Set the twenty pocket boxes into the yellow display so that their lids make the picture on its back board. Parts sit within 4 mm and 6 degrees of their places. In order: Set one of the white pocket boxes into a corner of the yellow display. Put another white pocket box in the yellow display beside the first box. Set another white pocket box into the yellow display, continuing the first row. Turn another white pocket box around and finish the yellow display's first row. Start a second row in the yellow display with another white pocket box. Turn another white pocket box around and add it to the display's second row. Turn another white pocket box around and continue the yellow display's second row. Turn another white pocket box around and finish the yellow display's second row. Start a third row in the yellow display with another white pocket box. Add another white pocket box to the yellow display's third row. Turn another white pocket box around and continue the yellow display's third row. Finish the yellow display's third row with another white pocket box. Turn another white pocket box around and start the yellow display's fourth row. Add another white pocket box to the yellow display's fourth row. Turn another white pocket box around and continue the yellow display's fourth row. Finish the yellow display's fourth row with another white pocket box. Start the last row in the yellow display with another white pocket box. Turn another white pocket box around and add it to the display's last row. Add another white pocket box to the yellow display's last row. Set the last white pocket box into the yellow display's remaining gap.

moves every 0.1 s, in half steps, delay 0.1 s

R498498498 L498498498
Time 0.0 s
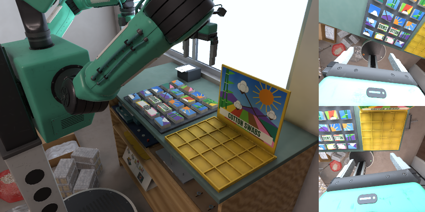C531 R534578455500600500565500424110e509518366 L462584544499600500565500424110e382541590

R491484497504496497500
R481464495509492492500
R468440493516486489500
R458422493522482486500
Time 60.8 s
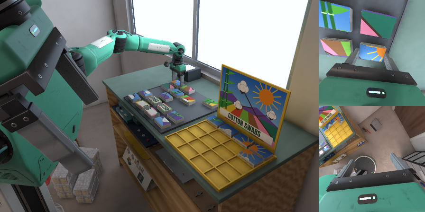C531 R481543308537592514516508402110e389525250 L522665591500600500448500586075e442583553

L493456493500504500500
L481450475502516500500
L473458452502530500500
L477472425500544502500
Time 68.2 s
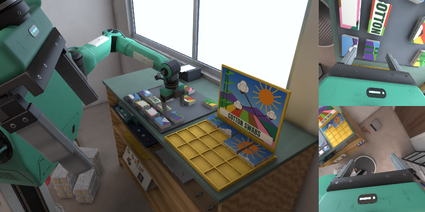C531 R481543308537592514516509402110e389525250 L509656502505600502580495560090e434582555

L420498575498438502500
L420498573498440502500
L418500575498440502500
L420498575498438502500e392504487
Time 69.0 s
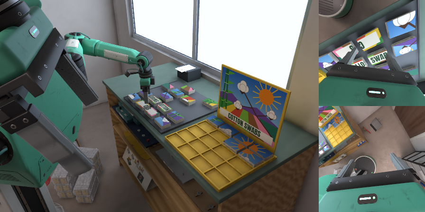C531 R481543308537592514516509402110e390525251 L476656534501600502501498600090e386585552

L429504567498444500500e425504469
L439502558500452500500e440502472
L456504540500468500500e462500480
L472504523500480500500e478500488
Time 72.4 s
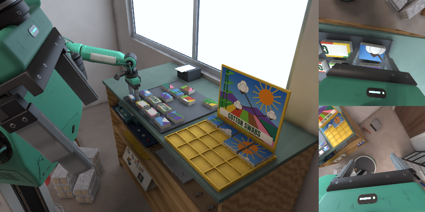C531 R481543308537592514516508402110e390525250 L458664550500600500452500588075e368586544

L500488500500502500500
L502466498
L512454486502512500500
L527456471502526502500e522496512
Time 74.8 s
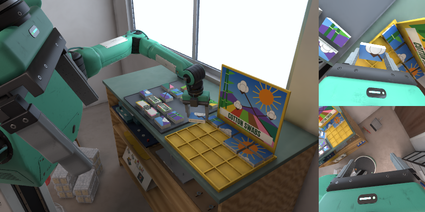C531 R481543308537592514516508402110e389525250 L540654477512599505590491458074e468581542

L577500428501568496500
L568506435501562496500
L552506450499550496500
L533504466500532498500
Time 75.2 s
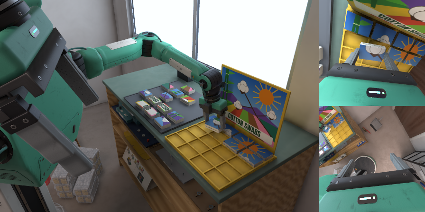C531 R481543308537592514516509402110e389525250 L556656463515599499561490421074e483582530

L517502483500516498500
L505500493500506498500
hold
hold
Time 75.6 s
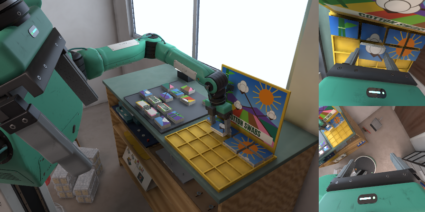C531 R481543308537592514516509402110e389525250 L559656459515599497551489415074e487583526

hold
hold
hold
L498498502
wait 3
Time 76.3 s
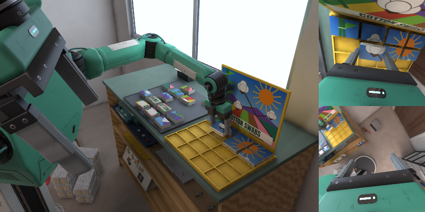C531 R481543308537592514516509402110e389525250 L559656460516599497552489415074e487583526

L496514501
L496528501
L498526500
L498514500
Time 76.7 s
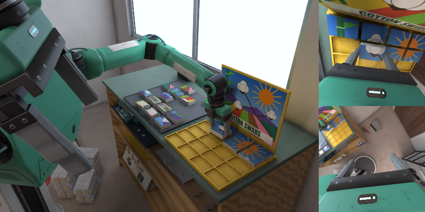C531 R481543308537592514516509402110e389525250 L559660460516599497552489415074e487584526

L494508501
L490508502498500502500
L494508501494502513500
L500510502487502521516
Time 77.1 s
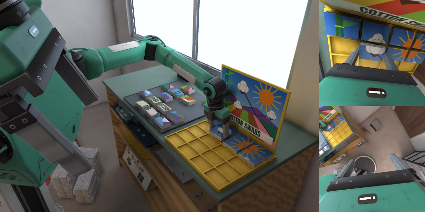C531 R481543308537592514516509402110e389525250 L558662460514599496552489415074e487585526

L500508502489502516500e512504488
hold
hold
L496494501
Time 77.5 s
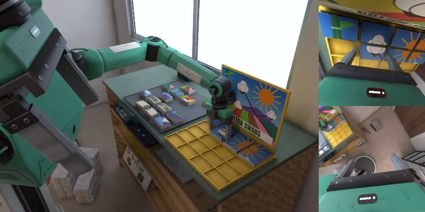C531 R481543308537592514516509402110e389525250 L559664460505599490552489415090e488586525

L496480499500498500500
L492466499500494500500
L477464510502478500500
L460468527502458500500
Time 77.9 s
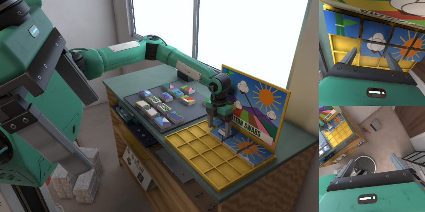C531 R481543308537592514516509402110e389525250 L558659460505599490555489417090e488584525

L451480555500438502500
L452488582500422502500
L454496597500414502500
L459498603500412502500e435492548
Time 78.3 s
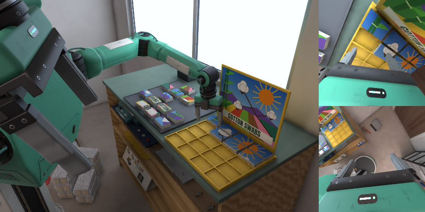C531 R481543308537592514516509402110e389525250 L548656473508600495587491452090e478583535

L462498604501410504500
L462498604501410504500
L462500604501410504500
L464498604500410502500
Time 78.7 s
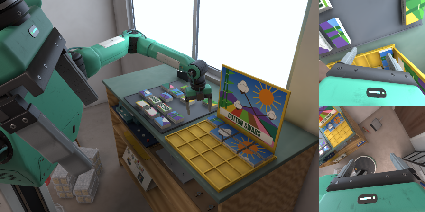C531 R481543308537592514516509402110e389525250 L540656495507600500599493515090e463582545

L466498604498410502500
L466498604498412502500
L466498604498412502500
L466498604498410502500
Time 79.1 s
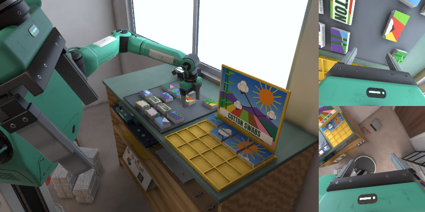C531 R481543308537592514516509402110e389525250 L533656517504600503569496572090e449582551

L465498602498410502500
L465498602498410500500
L463498602498412500500
L463498600498414500500
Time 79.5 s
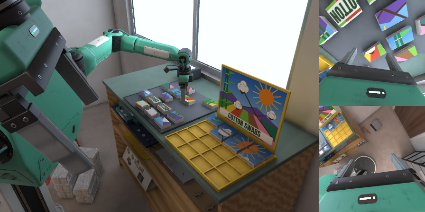C531 R481543308537592514516509402110e389525250 L526656539501600502510498599090e438582554

L465502591498420498500
L471504576498432498500
L479502554498450498500
L485502531500470500500
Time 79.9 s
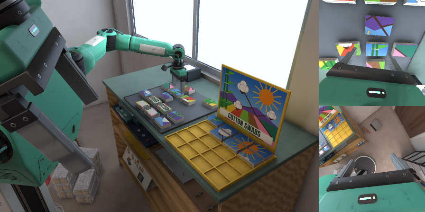C531 R481543308537592514516508402110e389525250 L520657557500600500457500590090e430582555

L492500514502486500500
hold
L498496498500500500500
hold
L500500498
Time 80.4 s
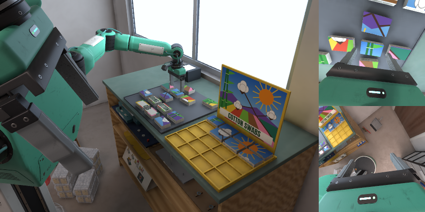C531 R481543308537592514516508402110e389525250 L519657560500600500448500585090e428582556

L500514500
L498528500500502500500
L498532500
L498528498500502500497
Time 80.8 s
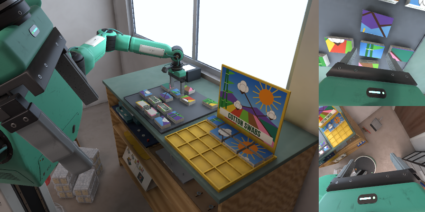C531 R481543308537592514516508402110e389525250 L519661560500600500449500586090e429582555

L500514498
L498502498500500500497
L498498498500500500497
L498498498502500500497
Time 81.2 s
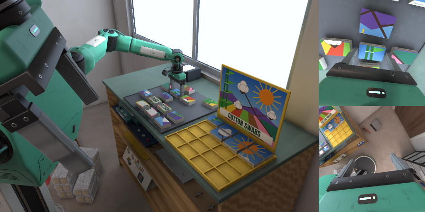C531 R481543308537592514516508402110e389525250 L519665560500600500449500586084e431582555

L498498498502500500497
L498496498500500500497
L498496500500500498497
L498496500500500498497
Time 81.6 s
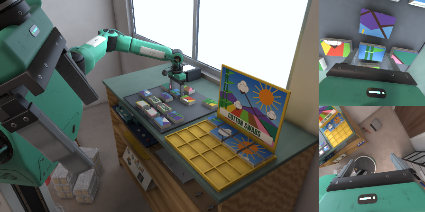C531 R481543308537592514516508402110e389525250 L519665560500600500449500586078e431582555

L498498498500500500497
L498498498500500500497
L500498498500500500497
hold
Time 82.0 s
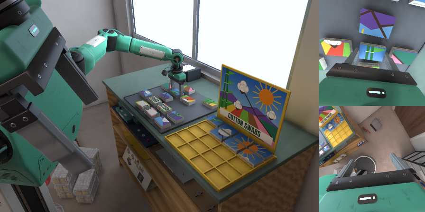C531 R481543308537592514516508402110e389525250 L519665560500600500449500586075e430582555

L498498498500500500497
L498494498
L498476498500502500500
L501456494500506500500
L504450477500522502500
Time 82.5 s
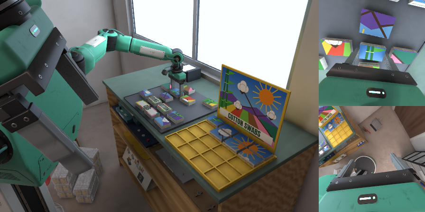C531 R481543308537592514516508402110e389525250 L519663560500600500449500586074e430582555

L511458459500542502500
L518472442502562502500
L522484429503576504500
L524494421503584506500
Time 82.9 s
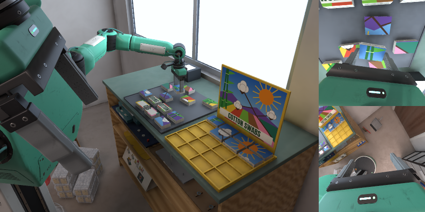C531 R481543308537592514516508402110e389525250 L522655553499600501476499597074e431582555

L526496418505588503500
L526496418504590501500
L526498420504590501500
L528498420504588501500
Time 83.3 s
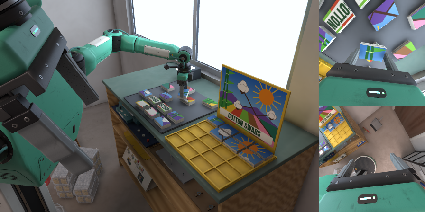C531 R481543308537592514516508402110e389525250 L527654536498600505538496592074e439583554

L528498418504588501500e549500487
L528498418504588499500e550500485
L528496418504588499500e546502484
L528498418504590499500e546502484
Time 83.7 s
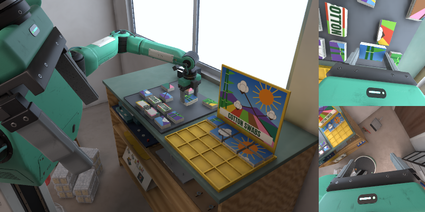C531 R481543308537592514516508402110e389525250 L534654519502600508586494550074e448583551

L528496418504590497500
L528498418503588495500
L528498418503588495500
L528498416501590496500
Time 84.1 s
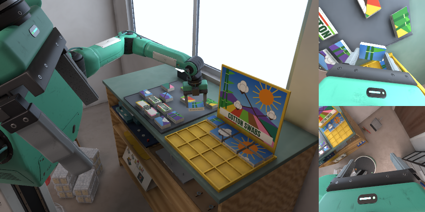C531 R481543308537592514516508402110e389525250 L540654502509599507599492487074e457584547

L528500416501588496500
L525504424501580496500
L521506435501568496500e542500474
L514506455500548498500
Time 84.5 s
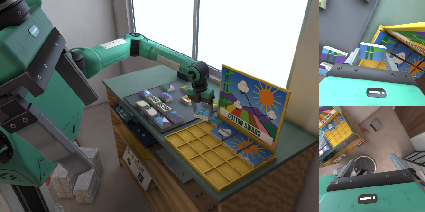C531 R481543308537592514516508402110e389525250 L546655485515599501571490431074e467585542

L507502472500530498500
L502502487500514498500
hold
L498498500500500500500
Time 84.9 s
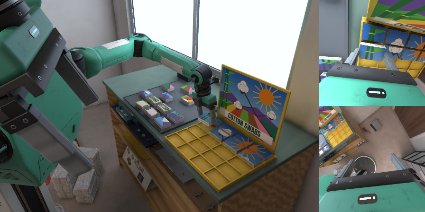C531 R481543308537592514516509402110e389525250 L548656478516599497552489415074e471585540

hold
L498500498
L498514498
L495528497500500502500
L496526499
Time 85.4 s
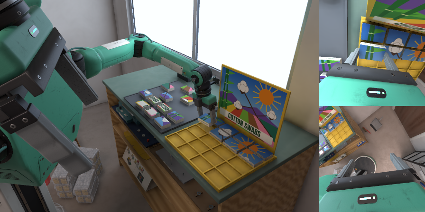C531 R481543308537592514516509402110e389525250 L548657478516599497551489415074e471586540

L498514498
L494508501
L492506501500502502500
L494508503494502511500
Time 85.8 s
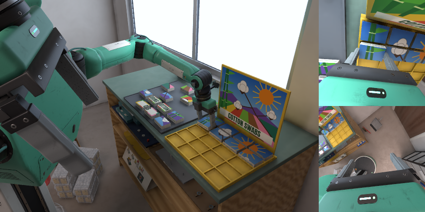C531 R481543308537592514516509402110e389525250 L548662477515599497552490415074e471587539

L500510502487502521516
L500508502491502516500
hold
hold
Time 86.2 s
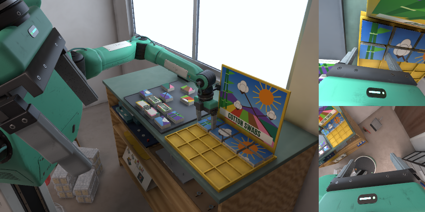C531 R481543308537592514516509402110e389525250 L548664478505599491551490415090e473588538

L498494500500500500500
L496482501
L493468505
L480464522
